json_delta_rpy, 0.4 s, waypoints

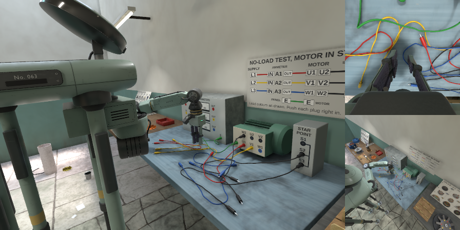R 605 81 73, 3 0 -100, 1 -100 0, 26. Base. Camera 39 -646 437, 49 84 -23, 85 -51 -8

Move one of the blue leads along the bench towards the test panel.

{"arm": {"position": {"x": -17.2, "y": -2.0, "z": -54.3}, "rotation": {"roll": 0.1, "pitch": 0.0, "yaw": 0.0}, "grip": 0.15}}
